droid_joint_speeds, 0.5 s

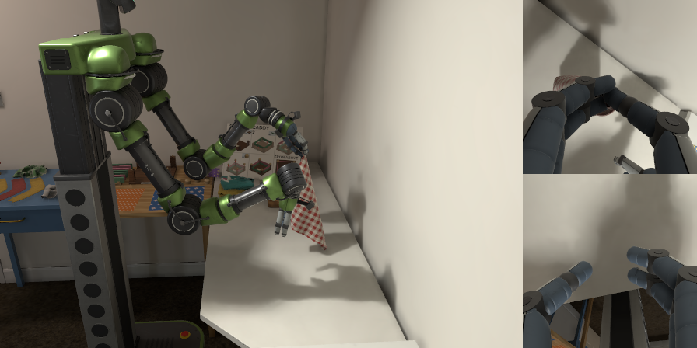R joints 5 22 96 48 -110 123, 560 -175 200, -15 10 -98, -26 -96 -6, 33, tips 0 -26 146, 12 25 147, -12 25 147. L joints -18 25 118 17 -78 135, 655 24 396, 60 -1 -80, 42 -85 33, 0, tips 0 3 142, 12 -4 145, -12 -7 145. Torso joints 666. Base. Camera 427 -1431 914, 5 92 -38, 100 -5 0

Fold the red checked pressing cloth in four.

[0.00, 0.00, 0.00, 0.00, 0.00, 0.00, 0.74, 0.000, 0.000, 0.000, 0.000, 0.000, 0.000, 0.000, 0.000, 0.000, -0.06, -0.02, 0.31, -0.14, -0.06, 0.09, 1.00, 0.000, 0.000, 0.000, 0.000, 0.000, 0.000, 0.000, 0.000, 0.000, 0.000, 0.000, 0.000, 0.000]
